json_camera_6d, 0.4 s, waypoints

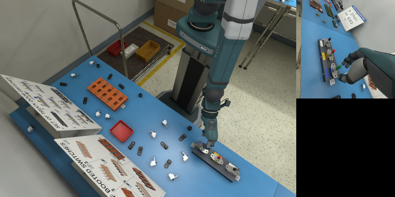R 259 186 782, -5 57 82, 1 82 -57, 30, tips 15 24 124, 23 69 125, 6 69 125. Base. Camera 870, 2 -53 -85
{"arm": {"position": [0.259, 0.186, 0.782], "rotation": [0.999, 0.025, 0.047, 0.006, 0.824, -0.566], "gripper": 0.030, "thumb": [0.015, 0.024, 0.124], "index": [0.023, 0.069, 0.125], "middle": [0.006, 0.069, 0.125]}, "base": [0.000, 0.000, 0.000]}

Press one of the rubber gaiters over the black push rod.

{"arm": {"position": [0.225, 0.129, 0.876], "rotation": [0.992, 0.113, -0.047, -0.121, 0.839, -0.531], "gripper": 0.030, "thumb": [0.015, 0.024, 0.124], "index": [0.023, 0.069, 0.125], "middle": [0.006, 0.069, 0.125]}, "base": [0.000, 0.000, 0.000]}
